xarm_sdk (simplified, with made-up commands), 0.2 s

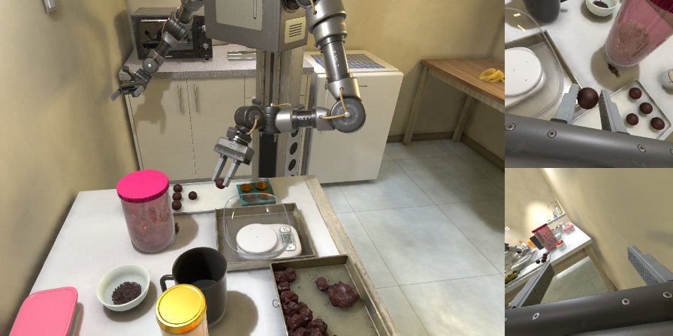R 317 -545 155, 82 57 -7, 54 -81 -23, 110. L 473 248 139, 69 8 -72, 12 -99 0, 31. Base. Camera 1024 855 711, -63 -55 -54, -66 75 1
right.set_servo_cartesian([317.4, -545.0, 155.1, -107.0, -76.3, -38.9])
right.set_gripper_position(850)
left.set_servo_cartesian([472.9, 247.5, 139.0, 179.7, -43.7, 7.0])
left.set_gripper_position(241)
base.move(0.0, 0.0, 0.0)

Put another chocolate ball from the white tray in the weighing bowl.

right.set_servo_cartesian([317.5, -545.0, 155.0, -107.1, -76.3, -38.8])
left.set_servo_cartesian([482.0, 307.2, 139.6, 180.0, -43.6, 14.8])
left.set_gripper_position(238)
base.move(-0.1, 0.0, 0.0)
